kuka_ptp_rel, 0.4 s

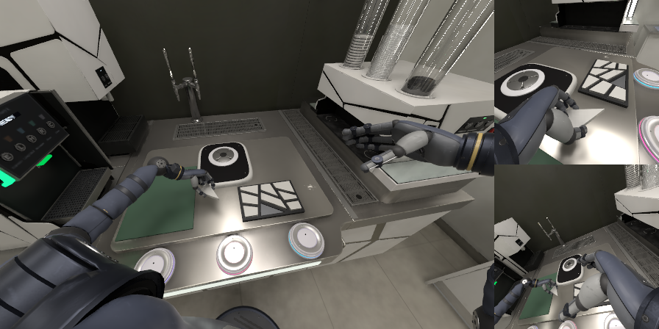R joints 47 29 -10 120 -99 84 -114, 469 -73 1383, -23 85 -47, 97 25 -2, 96, tips 15 -12 123, 21 106 124, 4 106 125, -13 107 122, -28 104 102. L joints 0 54 -1 90 95 -63 -14, 468 360 1017, -16 -53 -83, -96 27 1, 21, tips 15 -23 124, 15 -71 125, 7 -45 63, -10 -43 56, -22 -42 51. Torso joints 879. Camera 127 32 1595, 67 28 -69, 39 -92 0

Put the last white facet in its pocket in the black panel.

R: PTP_REL {A1 0.00, A2 -0.03, A3 -0.03, A4 -0.20, A5 0.00, A6 -0.03, A7 -0.15}
L: PTP_REL {A1 2.34, A2 -5.33, A3 -9.16, A4 13.74, A5 -23.93, A6 9.58, A7 30.38}
L: GRIP(5.6)
L: SET_thumb({thumb_x -0.9, thumb_y -1.0, thumb_z 0.2})
